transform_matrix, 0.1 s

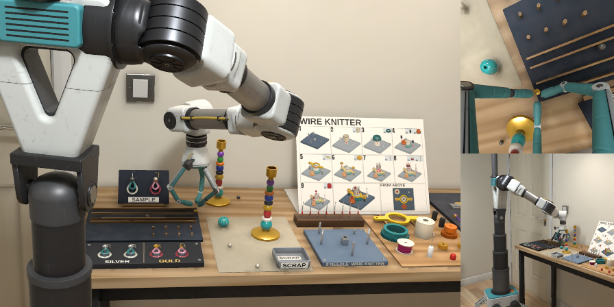R 564 -175 7, -3 -5 -100, 57 82 -6, 18, tips 0 -15 167, 13 8 167, -13 8 167. Base. Camera -911 -409 720, 94 9 -33, 12 -99 7
matrix: -0.819 0.574 -0.031 0.564 0.574 0.817 -0.046 -0.175 -0.001 -0.055 -0.998 0.007; gripper: 0.018; thumb: 0.000 -0.015 0.167; index: 0.013 0.008 0.167; middle: -0.013 0.008 0.167
base: 0.000 0.000 0.000

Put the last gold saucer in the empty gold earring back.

matrix: -0.818 0.574 -0.031 0.564 0.575 0.817 -0.046 -0.175 -0.001 -0.055 -0.998 0.001; index: 0.013 0.008 0.168; middle: -0.013 0.008 0.168
